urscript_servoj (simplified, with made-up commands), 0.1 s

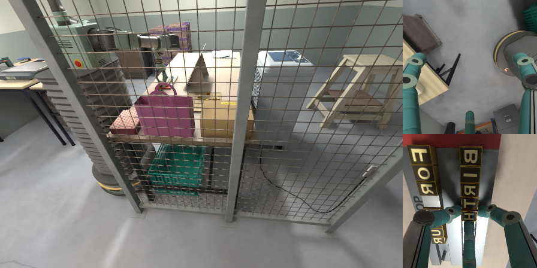R joints 77 56 -100 107 -129 86 144, 447 -310 34, 0 1 -100, 44 90 1, 21, tips 0 -23 146, 17 10 146, -11 5 143. L joints 91 -15 75 97 -45 -132 55, 467 414 270, 0 0 -100, 0 -100 0, 142, tips 0 82 147, 71 -41 147, -71 -41 147. Torso joints 357. Base. Camera -905 -906 579, 76 16 -63, 17 -98 -5
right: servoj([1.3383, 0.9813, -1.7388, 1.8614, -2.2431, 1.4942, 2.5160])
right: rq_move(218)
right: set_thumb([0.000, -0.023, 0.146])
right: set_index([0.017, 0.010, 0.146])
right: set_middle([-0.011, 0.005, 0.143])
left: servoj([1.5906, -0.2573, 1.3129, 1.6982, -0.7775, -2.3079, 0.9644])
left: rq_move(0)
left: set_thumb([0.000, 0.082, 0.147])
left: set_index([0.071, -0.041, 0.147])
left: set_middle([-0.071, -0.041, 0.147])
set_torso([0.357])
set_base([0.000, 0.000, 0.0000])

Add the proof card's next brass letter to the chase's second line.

right: rq_move(211)
right: set_thumb([0.000, -0.025, 0.146])
right: set_index([0.020, 0.011, 0.146])
right: set_middle([-0.012, 0.006, 0.143])
